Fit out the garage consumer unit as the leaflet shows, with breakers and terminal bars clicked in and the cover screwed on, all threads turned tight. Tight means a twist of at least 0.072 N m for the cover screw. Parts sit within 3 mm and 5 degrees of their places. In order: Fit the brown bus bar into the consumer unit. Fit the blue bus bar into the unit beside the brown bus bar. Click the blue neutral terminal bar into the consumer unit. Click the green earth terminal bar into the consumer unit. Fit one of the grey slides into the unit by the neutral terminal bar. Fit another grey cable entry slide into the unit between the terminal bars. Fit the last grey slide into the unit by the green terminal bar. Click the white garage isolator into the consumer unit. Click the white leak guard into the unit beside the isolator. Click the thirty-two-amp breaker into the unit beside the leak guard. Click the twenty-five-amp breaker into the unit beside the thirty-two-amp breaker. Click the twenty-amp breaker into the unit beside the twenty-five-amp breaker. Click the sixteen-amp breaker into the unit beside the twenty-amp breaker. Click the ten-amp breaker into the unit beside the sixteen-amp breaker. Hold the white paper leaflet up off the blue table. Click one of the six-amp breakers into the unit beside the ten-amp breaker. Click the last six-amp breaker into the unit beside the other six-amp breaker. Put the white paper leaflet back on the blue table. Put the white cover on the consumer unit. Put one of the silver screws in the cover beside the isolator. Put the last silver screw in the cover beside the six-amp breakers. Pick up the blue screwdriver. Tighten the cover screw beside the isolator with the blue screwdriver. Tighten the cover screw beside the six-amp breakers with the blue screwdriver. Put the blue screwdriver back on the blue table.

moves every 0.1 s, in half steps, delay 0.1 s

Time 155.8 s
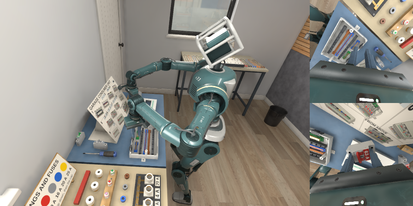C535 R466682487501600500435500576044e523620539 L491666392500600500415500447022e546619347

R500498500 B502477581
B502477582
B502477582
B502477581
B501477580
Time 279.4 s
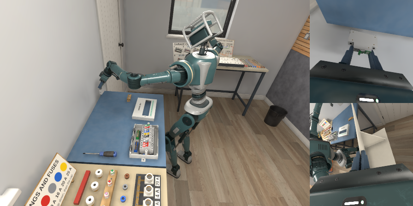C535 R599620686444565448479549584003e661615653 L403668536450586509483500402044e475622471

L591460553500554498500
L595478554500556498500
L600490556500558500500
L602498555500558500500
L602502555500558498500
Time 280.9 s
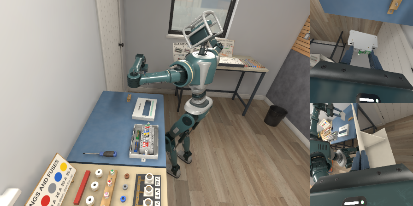C535 R599620686444565448479549584003e661615653 L488662582513587548404499528044e473622479

L600500545500556500500e486504577
Re498504500 L602500545500558498500e491506584
L600500545500558498500
L600500543500556500500
L599504541500556500500
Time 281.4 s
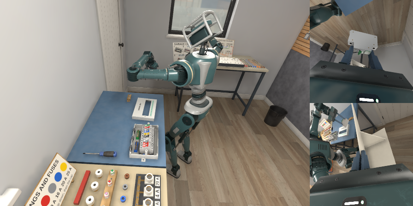C535 R599620686444565448479549584003e661615653 L513662593535587535429500570044e470624504

L595502542500554500500
L585504538500548500500
L571508530500540500500
L549510519500528500500
L530512512500518500500
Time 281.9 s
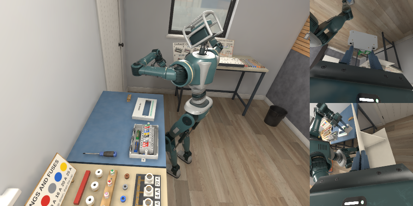C535 R599620686444565448479549584003e661615653 L535664603546587518464500593044e476626527

L513508506502508500500
hold
L500500500500500500500
hold
hold
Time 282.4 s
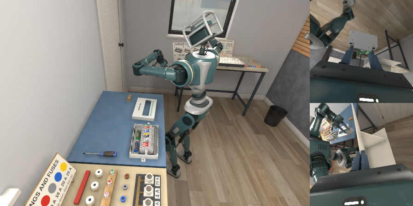C535 R599620686444565448479549584003e661615653 L537665604547587516467500595044e477627529

B500502504
L500498498 B500504512
B499507520
B499510528
B499513536
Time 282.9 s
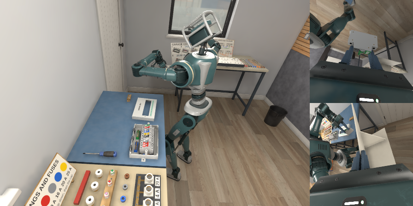C535 R589620683447565445475549583003e652615654 L531665598546587519462500593044e475627520

B499516543
B498518549
B498520556
B497522562
B497524567
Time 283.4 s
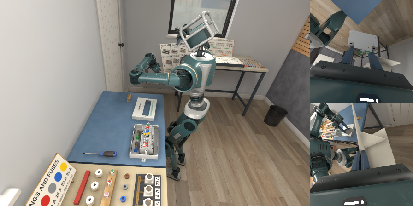C535 R553620670459565436459550576003e621615654 L514665575541587528444500583044e475627487

B497526571
B497527575
B496528578
B496528579
B496529580
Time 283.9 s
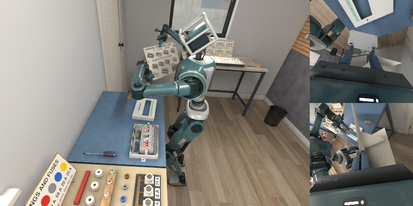C535 R508620639479565427438550561003e578615644 L498665537531587538423500563044e486627441

B496529581
B496529582
B497528580
B497528576
B497527573
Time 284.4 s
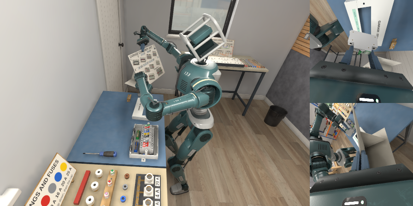C535 R472620594503565424423550539003e537615619 L494665493518587546407500537044e511627399

B497525569
B497523566
B497521561
B498520555
B498518548
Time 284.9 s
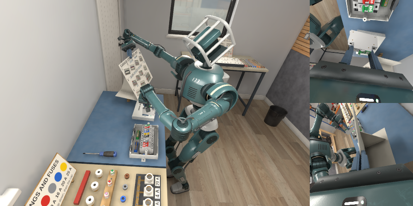C535 R455620551521565427415549519003e512615592 L500665459506587549401500513044e540627371

B499515541
B499512534
B499509526
B499506517
B500503509
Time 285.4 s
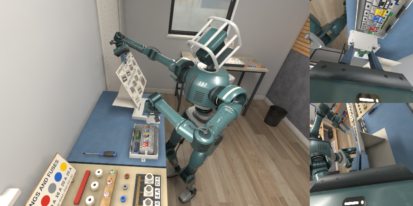C535 R450620529530565430414549509003e502615576 L507665443500587550400500501044e557627361

hold
hold
hold
hold
hold
hold
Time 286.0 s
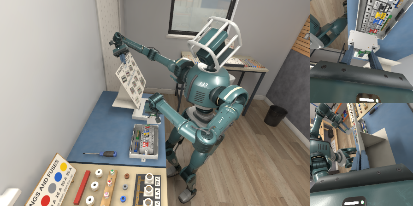C535 R450620528530565430414549509003e502615576 L507665442500587549400500501044e557627361

hold
L493498519
L484500541
L477512562
L474526569502500502500
L480546554
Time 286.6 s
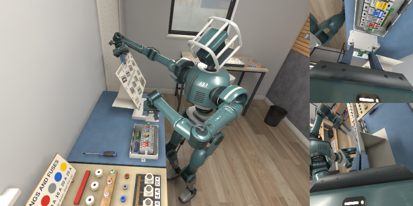C535 R450620529530565430414549509003e502615576 L503667453500587550400500501044e549628370

L488560530
L496554513
L498536502
L500518500
hold
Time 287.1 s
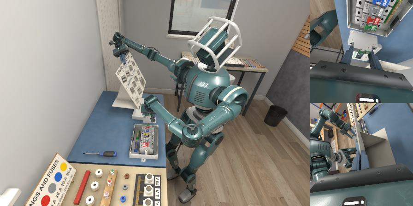C535 R450620528530565430414549509003e502615576 L500680459500586550400499501044e548635373

hold
hold
L495518493
L492538487502500498500
L492542489
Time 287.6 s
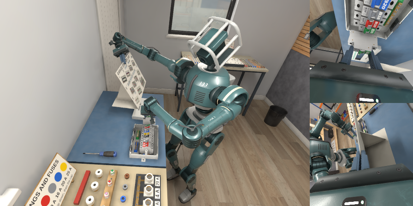C535 R450620529530565430414549509003e502615576 L499684457501586551400500501044e548637373

L495538495
L500528500
L502516502
L500506500
hold
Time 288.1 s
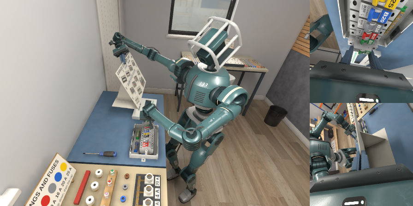C535 R450620528530565430414549509003e502615576 L499691457501586551400500501044e549640374

L500500500
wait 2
L500504500
L500508498
L500508498
L500506500
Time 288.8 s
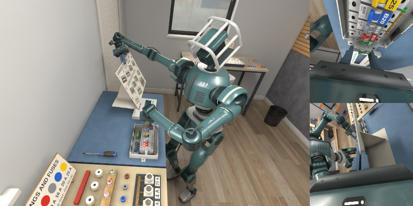C535 R450620528530565430414549509003e502615576 L499692457501586551400500501044e549641374

L500510500
L500514500
L500510500
hold
hold
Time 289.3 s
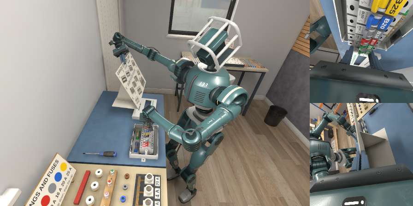C535 R450620528530565430414549509003e502615576 L499695457501586551400500501044e549643374

L500500500
L500502500
L500512500
L500520500
L500526500
L500530500
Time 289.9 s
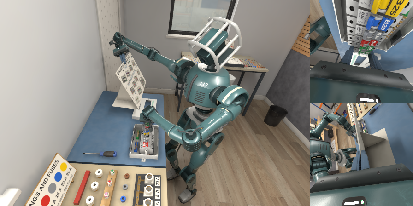C535 R451620528530565430413549509003e502615576 L499696457501586551400500501044e549643374

L500530500
hold
hold
L500516500
L500504500
L500500500
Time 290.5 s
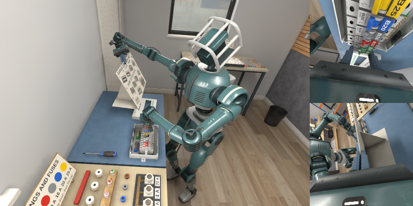C535 R450621529530565430414549509003e502615576 L499696457501586551400500501044e550643374

L500496500
L500494500
hold
hold
L500498500
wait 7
R495490483500506498500 L500500500500500500510
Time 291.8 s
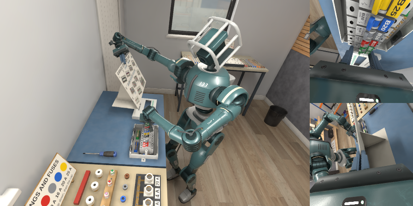C535 R450620528530565430414549509003e502615576 L499696457501586551400500501044e550643374

R490482461500514498500 L500496500
R482482438500522500500 L500484500
R473486419500528500500 L500466498
R465488406500528500500 L501444496498500500500
R459490401500524500500 L504424489
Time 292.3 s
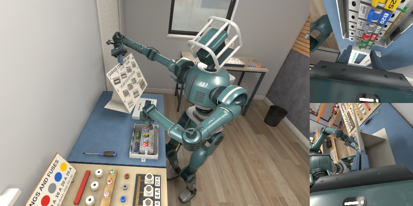C535 R444617510514565425417549527003e499615574 L499688456500586551400500501054e549639373

R453498406 L512412474496500499500
R448508409500500498500 L521406454494500499500
R440516414500486498500 L532420430490500500500
R440522424500478498500 L540442415488500500500
R446526437500476498500 L538464415490502500500
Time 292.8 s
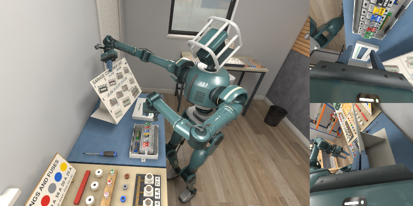C535 R429620486517565426416550524003e484612553 L506666442500590544400500500054e555626362

R454528450500480500500 L533482426492502499500
R459530460498482500500 L534492432490500500500
R471542470498486500500 L538494417488500500500
R483556480500492500500 L545498400488500500500
R491554491 L550500393486500500500
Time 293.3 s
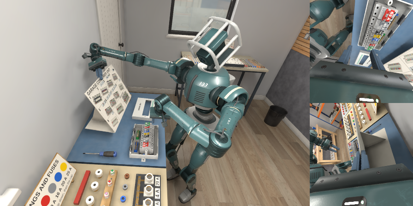C535 R420631476528565429414549511003e476611528 L516663419500594535400500501054e572623350

R496540499 L552502391484500498500e587486458
R501520504 L552502389486500498500e586484467
L552502389486500498500
R502498500 L550502391486500500500
L550502391484500500500
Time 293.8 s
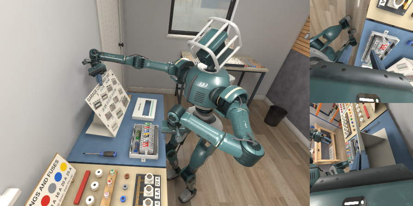C535 R419637476528565430413549511003e476614529 L531663388500598522400500501054e597620341

L550502391484500500500
L550502391486500498500
L550504391486500498500
L550504391484500500500
L546506402486500500500e561494505
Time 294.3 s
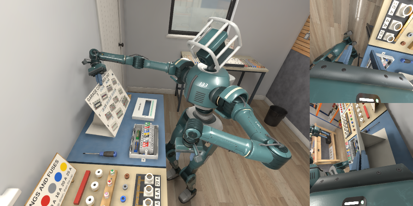C535 R419637475528565430414549511003e476614529 L547664355500600506400500501054e619620341

L538508419488500500500e548494507
L525512441492500499500e531498505
L518514461494500499500
R500498500 L509510480
hold
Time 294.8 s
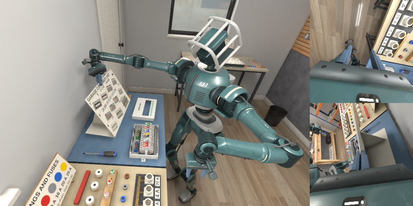C535 R419637476528565430414549511003e476614529 L553667343500600501400500501054e627619342

L500500500
hold
R502500500
R502520500
R500544502
R500554502
R500548502
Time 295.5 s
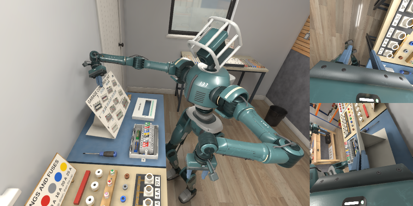C535 R419645476528565429414549511003e476618531 L553667343500600501400500501054e627619342

R502536500
R502524500
R500514500
R500508500
R502504500
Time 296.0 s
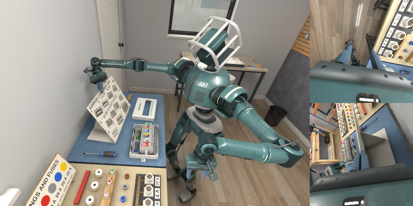C535 R419651476528565430414549511003e477621531 L553667343500600501400500501054e627619342

hold
hold
R500502500500498500537
hold
R500502500500500502500
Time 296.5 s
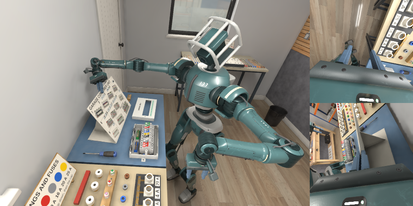C535 R419652475529565430414550510013e476622531 L553667343500600501400500501054e627619342

hold
hold
hold
R500498500500500500516
R496486501
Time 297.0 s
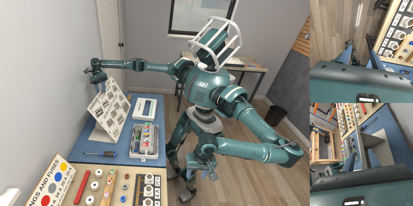C535 R419652476528565430413549510040e477622532 L553667343500600501400500501054e627619342

R492472501
R490456500
R488442500500500500534
R501442506504498501500
R516454514511498504500
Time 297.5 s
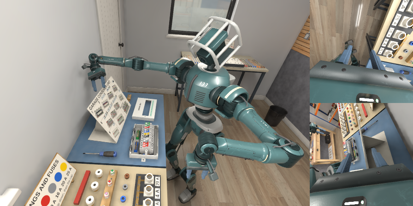C535 R417641476528565430413549510069e476613524 L553667343500600501400500501054e627619342

R530470526519498507500
R544480534526496510500e519488586
R552484537528494512500
R566488545535494515500
R580494557543492520500
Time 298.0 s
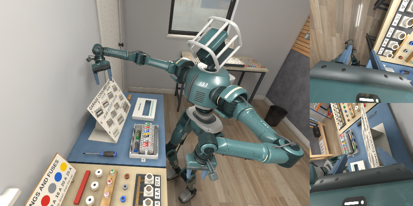C535 R430634485523584450408535518090e481610546 L553667343500600501400500501054e627620342

R589498565550490523500
R591500567552490524500
R591506567550490525500
R591512567546490523500
R589530563531490516500
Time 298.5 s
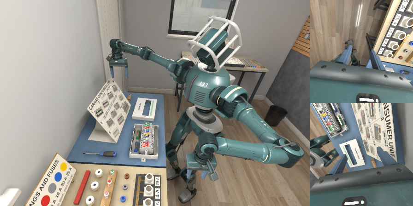C535 R452634502505599491402507519090e492609564 L553667343500600501400500501054e627620342

R587552555513490506500
R578574547504490499500
R567590538502492498500
R551604529500494498500
R538610521500496498500
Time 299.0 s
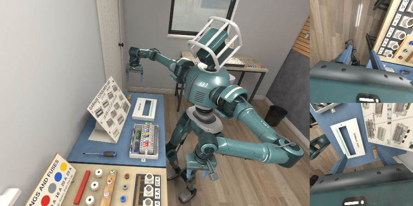C535 R473653515500600501401500511090e508617581 L553667343500600501400500501054e627620342

R524614514
R516616510500498500500
R511606506
R507590503
R502568502
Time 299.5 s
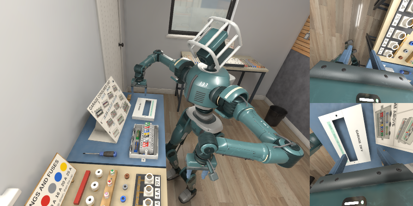C535 R479685519500600501400500509090e513620584 L553667343500600501400500501054e627620342

R500548500
R500526500
hold
hold
R503526495
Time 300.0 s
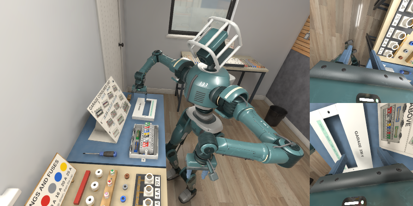C535 R479692519500600501400500509090e512620584 L553667343500600501400500501054e627620342

R507554491
R505562493
R504556497
R502540500498500500500
R500524498
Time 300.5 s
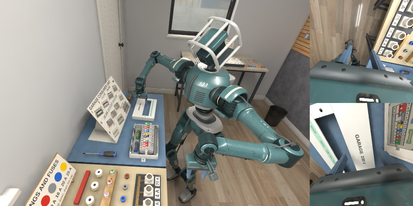C535 R481706518500600501400500509090e508622581 L553667343500600501400500501054e627620342

hold
hold
R500500502500500500495
hold
R500500500500500500495
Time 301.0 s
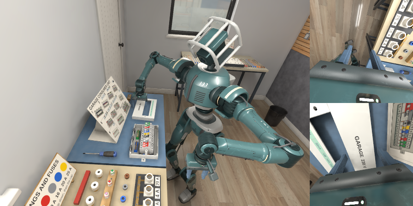C535 R481708518500600500400500509085e508623581 L553667343500600501400500501054e627620342

R500498500500500500495
R500498500500500500495
R500500500500500500495
R500500500500500500495
R500500500500500500495
